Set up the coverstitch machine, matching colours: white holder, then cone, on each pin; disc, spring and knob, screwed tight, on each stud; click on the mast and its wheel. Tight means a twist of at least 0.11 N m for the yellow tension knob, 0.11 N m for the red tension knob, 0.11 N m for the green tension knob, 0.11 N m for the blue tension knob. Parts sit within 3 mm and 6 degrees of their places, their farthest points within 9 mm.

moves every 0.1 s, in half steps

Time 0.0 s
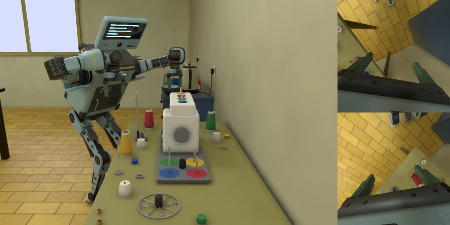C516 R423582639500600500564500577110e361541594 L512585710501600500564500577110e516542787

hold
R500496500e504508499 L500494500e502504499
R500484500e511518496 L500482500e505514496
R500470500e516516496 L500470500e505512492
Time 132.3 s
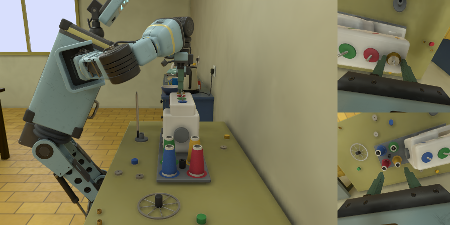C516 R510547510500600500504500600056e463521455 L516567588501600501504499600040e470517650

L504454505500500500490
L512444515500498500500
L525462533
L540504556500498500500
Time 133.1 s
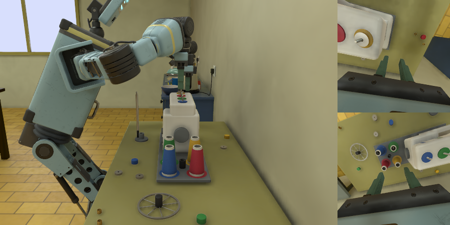C516 R510547510500600500504500600056e463521455 L525570608501600501500499600030e469519661

L497564578500496500500
L493564579500496500500e484524568
L489566579500496500500
L486564578500496500500
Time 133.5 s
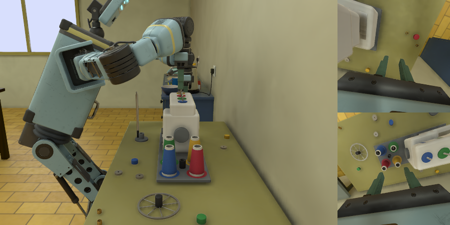C516 R510547510500600500504500600056e463522455 L524584625501600501497499600030e466525676

L484564578500496500500
L483566576500496500500
L483568575
L482570573500496500500
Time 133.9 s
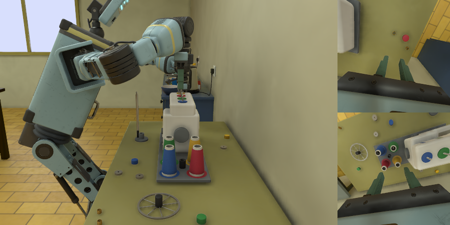C516 R510547510500600500504500600056e463521455 L521598642501600501495499600030e460532689

L485570569500496500500
L487572564500496500500
L489570551
L493564532500498500500
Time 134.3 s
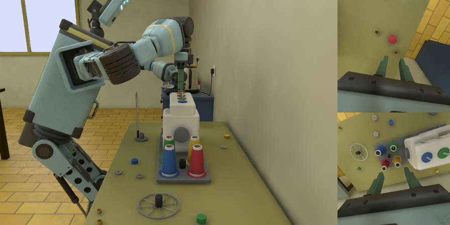C516 R510547510500600500504500600056e463521455 L517616657501600501492499600030e454540696

L497550516500498500500
L498538507
L500520500
L499508498
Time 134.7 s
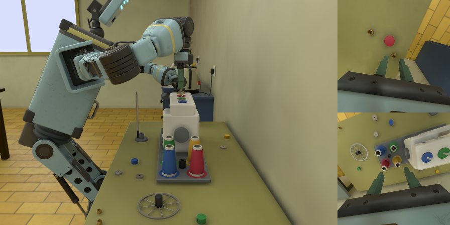C516 R510547510500600500504500600056e463521455 L517623658501600501491499600030e453544696

hold
hold
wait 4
L500520500
L500538500
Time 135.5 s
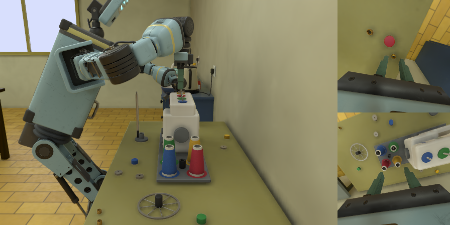C516 R510547510500600500504500600056e463521455 L517625658501600501491499600030e454545696

L499540498
L502528499
L500516500
hold
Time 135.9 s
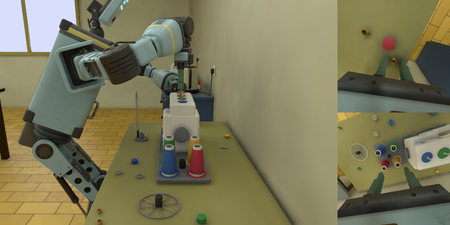C516 R510547510500600500504500600056e463521455 L517631658501600501491499600030e454549694

hold
hold
L500500500500500500470
hold
hold
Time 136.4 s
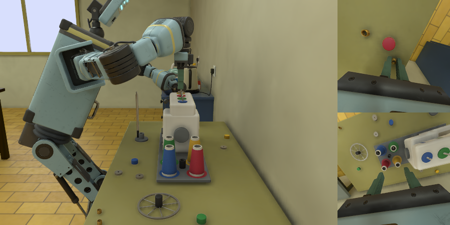C516 R510547510500600500504500600056e463521455 L517631658501600501491499600013e454549694

hold
hold
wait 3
L502478499
L500456496
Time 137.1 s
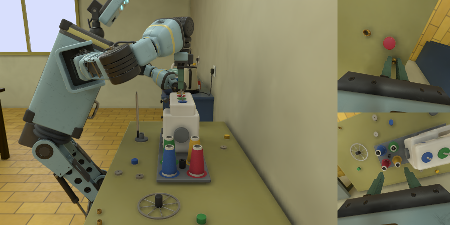C516 R510547510500600500504500600056e463522455 L517627657501600501491499600013e454548694

L501434478500502500500e506460504
L499424462e513454495
L499416445501504502500
L500416436501504502500
